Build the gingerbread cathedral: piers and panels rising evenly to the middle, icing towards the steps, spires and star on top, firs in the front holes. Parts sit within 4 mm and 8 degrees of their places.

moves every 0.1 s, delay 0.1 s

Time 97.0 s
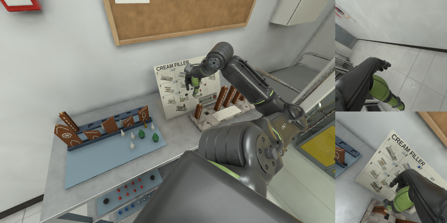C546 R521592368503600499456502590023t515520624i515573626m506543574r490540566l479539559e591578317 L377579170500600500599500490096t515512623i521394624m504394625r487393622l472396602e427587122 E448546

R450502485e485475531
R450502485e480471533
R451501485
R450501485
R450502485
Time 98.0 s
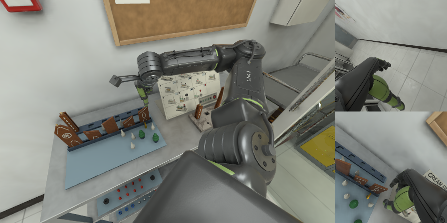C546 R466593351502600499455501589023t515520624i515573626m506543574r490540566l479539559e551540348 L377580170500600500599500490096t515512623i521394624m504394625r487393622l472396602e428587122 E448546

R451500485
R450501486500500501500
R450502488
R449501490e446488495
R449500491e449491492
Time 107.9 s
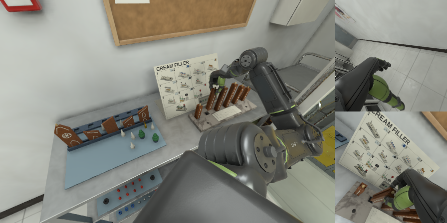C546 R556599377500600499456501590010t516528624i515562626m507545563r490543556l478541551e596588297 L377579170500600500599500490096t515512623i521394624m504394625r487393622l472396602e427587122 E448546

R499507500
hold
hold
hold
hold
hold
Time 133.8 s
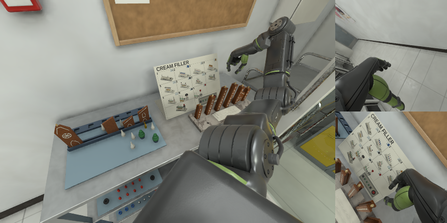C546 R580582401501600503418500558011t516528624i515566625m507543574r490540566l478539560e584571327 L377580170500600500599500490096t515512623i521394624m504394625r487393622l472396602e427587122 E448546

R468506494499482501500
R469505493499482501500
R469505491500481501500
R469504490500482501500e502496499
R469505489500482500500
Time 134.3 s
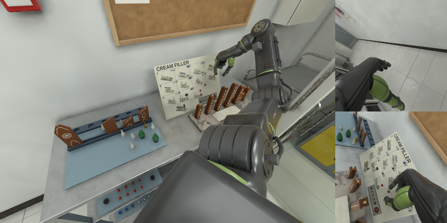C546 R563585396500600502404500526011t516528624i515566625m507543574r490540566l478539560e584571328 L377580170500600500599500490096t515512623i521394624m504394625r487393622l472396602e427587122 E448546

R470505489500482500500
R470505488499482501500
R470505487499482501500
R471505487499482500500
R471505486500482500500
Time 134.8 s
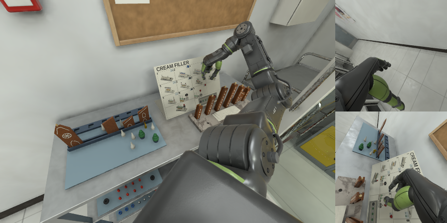C546 R547587390500600501400500492011t516528624i515566625m507543574r490540566l478539560e583569329 L377580170500600500599500490096t515512623i521394624m504394625r487393622l472396602e428587122 E448546

R471505485500482501500
R471505484499482501500
R472504485499482500500
R472504485500482500500e493495508
R472505485500482501500
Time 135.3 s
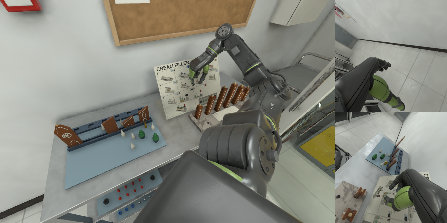C546 R531589381500600501409500458011t516528624i515566625m507543574r490540566l478539560e581565332 L377580170500600500599500490096t515512623i521394624m504394625r487393622l472396602e427587122 E448546

R472505484499482501500
R472505484499482500500
R471505484500482500500
R471505485500482500500
R472505485500482500500
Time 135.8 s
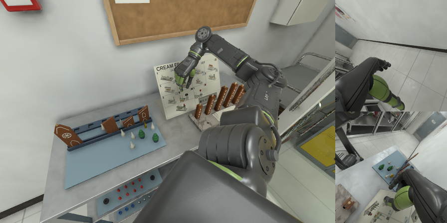C546 R515591372500600500429500430011t516528624i515566625m507543574r490540566l478539560e576558337 L377579170500600500599500490096t515512623i521394624m504394625r487393622l472396602e427587122 E448546

R472504485500482500500
R472505485499482501500
R472505484499482501500
R472505484500482500500
R472505485500483500500
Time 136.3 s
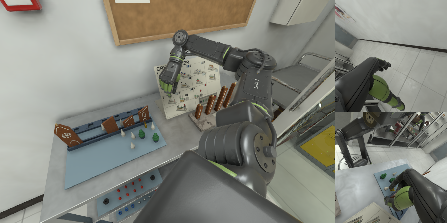C546 R500593364500600499457499410011t516528624i515566625m507543574r490540566l478539560e565549344 L377579170500600500599500490096t515512623i521394624m504394625r487393622l472396602e427587122 E448546

R472505485500482500500
R471504485500482500500
R471504484500482500500
R472505484500482501500
R472505484500482501500e466487507
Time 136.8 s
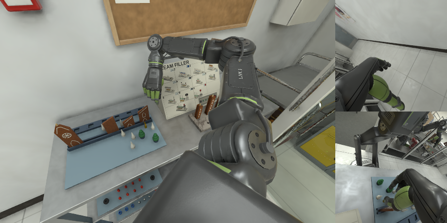C546 R484595355500600499491499400011t516528624i515566625m507543574r490540566l478539560e549542349 L377579170500600500599500490096t515512623i521394624m504394625r487393622l472396602e428587122 E448546

R470505483500482500500
R467505482500482500500
R463507480500483500500
R458506477500485500500e451495500
R458508476500488500500e451496497
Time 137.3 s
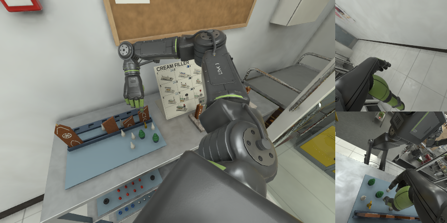C546 R465598345501600499523499403011t516528624i515566625m507543574r490540566l478539560e525538351 L377580170500600500599500490096t515512623i521394624m504394625r487393622l472396602e428587122 E448546

R461511478500491501500e456499495
R470515483500495501500e467502495
R483516490
R493512496
R499506499
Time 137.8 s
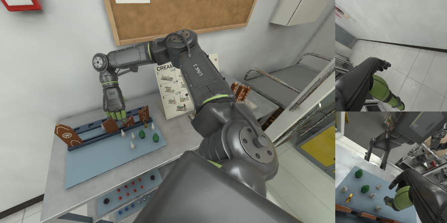C546 R451604337501600499532499405011t516528624i515566625m507543574r490540566l478539560e509539349 L377579170500600500599500490096t515512623i521394624m504394625r487393622l472396602e428587122 E448546

hold
hold
R501501501500499500500
hold
hold
B500499505
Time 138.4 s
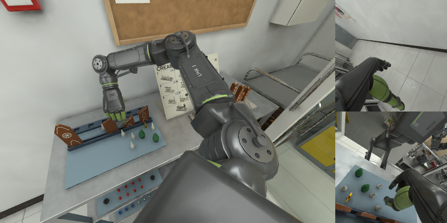C546 R451604337501600499533499405011t516528624i515566625m507543574r490540566l478539560e509539349 L377579170500600500599500490096t515512623i521394624m504394625r487393622l472396602e428587122 E448546

B501498519
B502496536
B502495544
B501495540
B501497526
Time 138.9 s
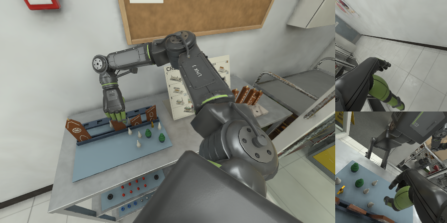C546 R451604337501600499533499405011t516528624i515566625m507543574r490540566l478539560e508539349 L377579170500600500599500490096t515512623i521394624m504394625r487393622l472396602e429587121 E448546

hold
hold
hold
hold
hold
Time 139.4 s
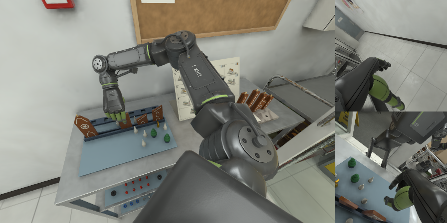C546 R451604337501600499533499405011t516528624i515566625m507543574r490540566l478539560e509539349 L377579170500600500599500490096t515512623i521394624m504394625r487393622l472396602e428587122 E448546

R498500510501500500500
R495499520502499501500
R492499524
R490501523
R491502519
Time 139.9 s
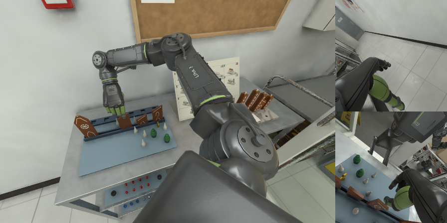C546 R448604346500600501533501406011t516528624i515566625m507543574r490540566l478539560e504541348 L377579170500600500599500490096t515512623i521394624m504394625r487393622l472396602e428587122 E448546

R494501513
R497500507
hold
hold
hold
hold
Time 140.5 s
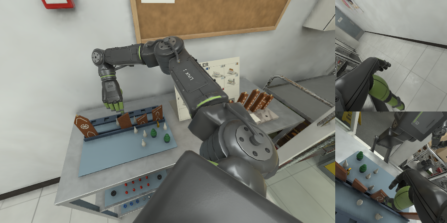C546 R446604350500600501533501406011t516528624i515566625m507543574r490540566l478539560e501542347 L377579170500600500599500490096t515512623i521394624m504394625r487393622l472396602e428587122 E448546

hold
R502501500
hold
hold
R501501500
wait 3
Re502508502
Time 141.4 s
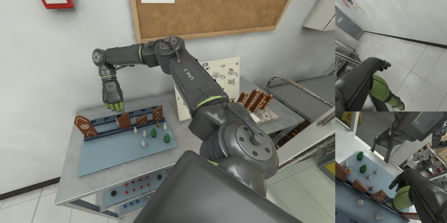C546 R446604350500600501533501406011t516528624i515566625m507543574r490540566l478539560e501542347 L377579170500600500599500490096t515512623i521394624m504394625r487393622l472396602e428587122 E448546

Re504513503
R501502500e504515503
Re503512502
hold
hold
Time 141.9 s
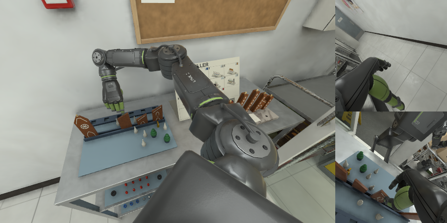C546 R446604350500600501533501406011t516528624i515566625m507543574r490540566l478539560e503548349 L377579170500600500599500490096t515512623i521394624m504394625r487393622l472396602e428587122 E448546

hold
R501507499
R501514498499500500500
R501518499
R500518500
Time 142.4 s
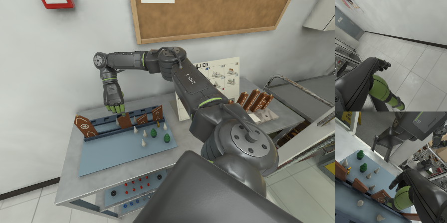C546 R446608350500600500533500406011t516528624i515566625m507543574r490540566l478539560e503551349 L377579170500600500599500490096t515512623i521394624m504394625r487393622l472396602e428587122 E448546

R501516500
R501511499
R501506499
hold
hold
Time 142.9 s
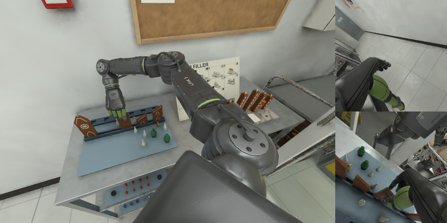C546 R446613350500600500533500406011t516528624i515566625m507543574r490540566l478539560e502553349 L377579170500600500599500490096t515512623i521394624m504394625r487393622l472396602e428587122 E448546

Rt499505500i500495500
R501501500
Rt500505500i501495500
Rt500505500i501495500
Rt500504500i500495500
Rt500504500i500495500
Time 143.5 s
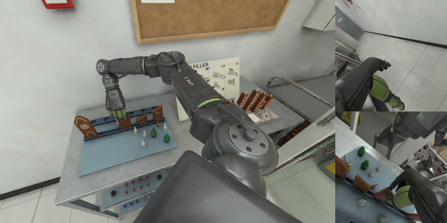C546 R446613350500600500533500406000t515535624i516558626m507543574r490540566l478539560e502553349 L377579170500600500599500490096t515512623i521394624m504394625r487393622l472396602e428587122 E448546

Rt500505500i501494500
Rt500502499i500497499
Rt500507498i501493497m500500498r500500498l501500498
Rt501509496i502491496m500500497r500500497
Rt501509497i501492497m500500497r500500497l501500497
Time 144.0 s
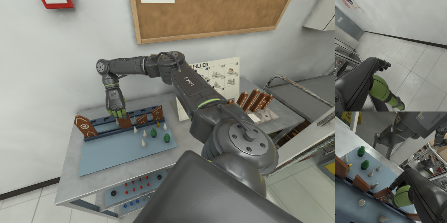C546 R446613350500600500533500406000t515537624i516555625m507543573r490540564l479539558e502553349 L377579170500600500599500490096t515512623i521394624m504394625r487393622l472396602e428587122 E448546

Rt501510497i501491497m500500497r500500497
Rm500500497r500500497l501500497
Rm500500497r500500497
hold
R500499500t501509497m500500497r500501497l500500498
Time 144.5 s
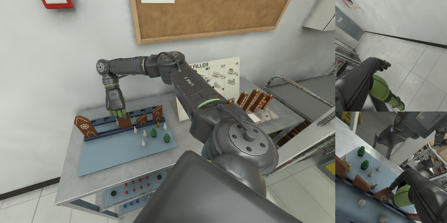C546 R446613350500600500533500406000t515537624i516556626m507543568r490540560l480539554e502553349 L377579170500600500599500490096t515512623i521394624m504394625r487393622l472396602e428587122 E448546

R500492500
R501483500m500500497l500501498
R504476499500501500500m500500497r499501498
R509474496500502500500
R523475490499505500500e531485507
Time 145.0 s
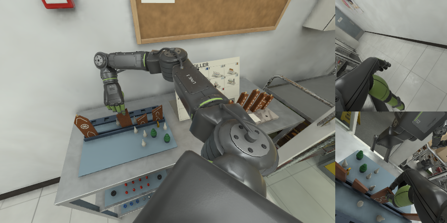C546 R448604349500600500532500405000t515537624i516556626m507544564r490541557l479540552e505549350 L377579170500600500599500490096t515512623i521394624m504394625r487393622l472396602e428587122 E448546

R537479486499509500500m500501499r500501499l500501499e549486509
R542484484500514500500
R541488484500517500500
R535490486499518500500
R530492489499519500500
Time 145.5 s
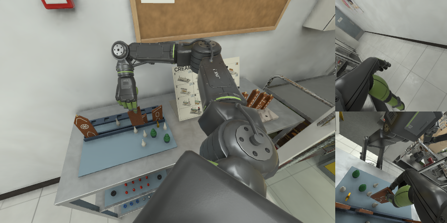C546 R467595341500600501507501400000t515537624i516556626m507545563r490542556l478541551e534546352 L377579170500600500599500490096t515512623i521394624m504394625r487393622l472396602e428587122 E448546

R528493492499519499500
R526493495500519499500
R525493497500519500500
R526492499499518500500
R526492501499518500500
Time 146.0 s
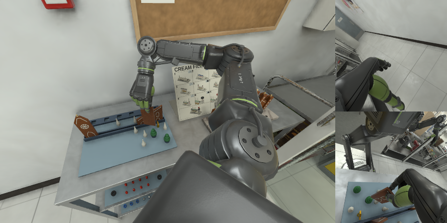C546 R482590339500600500471500404000t515537624i516556626m507545563r490542556l478541551e557549348 L377579170500600500599500490096t515512623i521394624m504394625r487393622l472396602e428587122 E448546

R526492503500519500500
R526492505500519500500
R525492506500518500500
R524492507500518500500
R524492509500518499500
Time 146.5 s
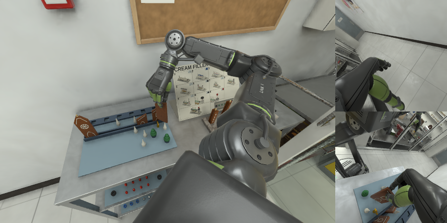C546 R496585341499600500439500421000t515537624i516556626m507545563r490542556l478541551e575555338 L377579170500600500599500490096t515512623i521394624m504394625r487393622l472396602e427587122 E448546

R523492511500518499500
R522492512500519500500e518514483
R522492512500519500500e516515484
R522492513500518500500
R521492514500518500500
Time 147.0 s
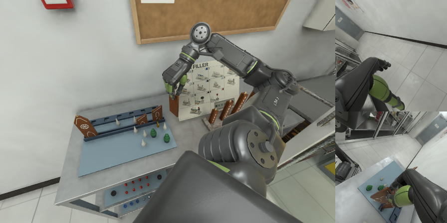C546 R508580348499600500415499447000t515537624i516556626m507545563r490542556l478541551e584562329 L377579170500600500599500490096t515512623i521394624m504394625r487393622l472396602e427587122 E448546

R520492515500518499500
R520492515500518499500
R520492516501519500500
R520493515501519500500
R521492515500518499500
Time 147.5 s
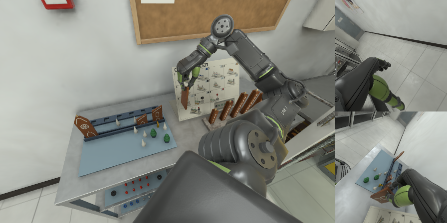C546 R519576356499600501402500480000t515537624i516556626m507545563r490542556l478541551e590566323 L377580170500600500599500490096t515512623i521394624m504394625r487393622l472396602e427587122 E448546

R521492515500518499500
R519492515500518500500e504505494
R519492516500519500500e503506495
R520492516500519500500
R520492515501518500500
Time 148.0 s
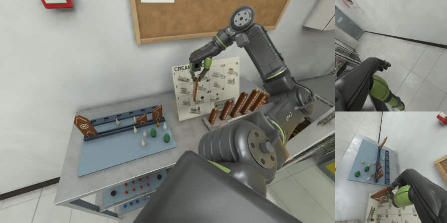C546 R531570365500600500401500515000t515537624i516556626m507545563r490542556l478541551e592567319 L377579170500600500599500490096t515512623i521394624m504394625r487393622l472396602e427587122 E448546

R520492515501518499500
R520492515500519499500
R520493515500519500500
R520493515500518500500
R520492516500518500500e499501501
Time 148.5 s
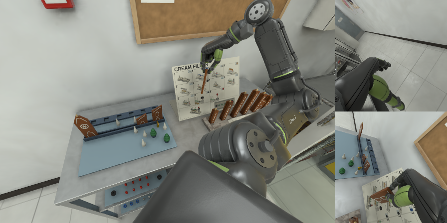C546 R542565373500600500413499549000t515537624i516556626m507545563r490542556l478541551e593567317 L377579170500600500599500490096t515512623i521394624m504394625r487393622l472396602e427587122 E448546

R520492515500518499500
R520492516500519499500
R521492516500519499500
R523491518501518500500
R526489521501518500500
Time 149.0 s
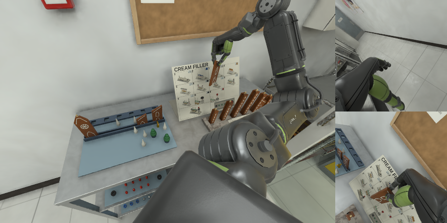C546 R554560382500600500435500576000t515537624i516556626m507545563r490542556l478541551e593565318 L377579170500600500599500490096t515512623i521394624m504394625r487393622l472396602e427587122 E448546

R530487524500518499500
R533489525500514499500
R533493524501510500500
R524501518501506500500
R514508511500502499500e498503501
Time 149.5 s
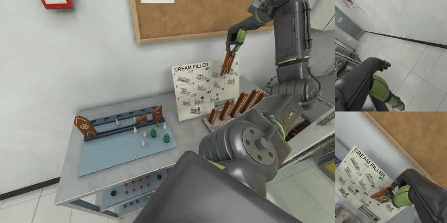C546 R570556394499600501455499589000t515537624i516556626m507545563r490542556l478541551e591561322 L377579170500600500599500490096t515512623i521394624m504394625r487393622l472396602e427587122 E448546

R505508504
hold
R499501500
hold
B499501499
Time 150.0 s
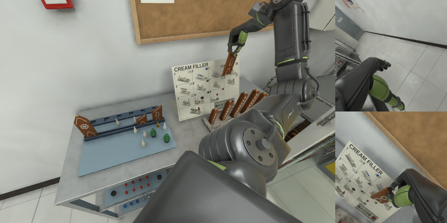C546 R572558396500600500455500589000t515537624i516556626m507545563r490542556l478541551e590561323 L377579170500600500599500490096t515512623i521394624m504394625r487393622l472396602e427587122 E448546

B492505492
Rt502508498r500501500l500501500 B479513479
B467521466
B461525460
B462524462
